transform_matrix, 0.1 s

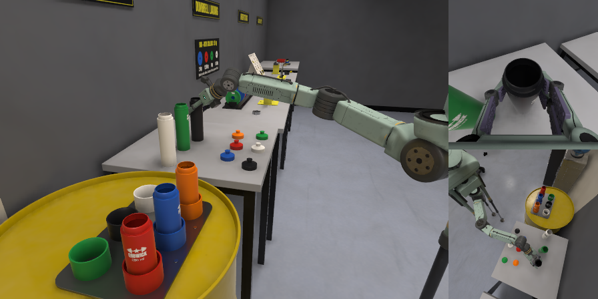R 1072 -143 143, 80 -13 -59, -17 -99 0, 54. Base. Camera 342 811 452, 48 -79 -39, -85 -52 0
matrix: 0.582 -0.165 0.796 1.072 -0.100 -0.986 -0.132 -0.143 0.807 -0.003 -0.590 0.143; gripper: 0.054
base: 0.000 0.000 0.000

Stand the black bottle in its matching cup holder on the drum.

matrix: 0.582 -0.161 0.797 1.058 -0.097 -0.987 -0.128 -0.140 0.807 -0.003 -0.591 0.154; gripper: 0.040
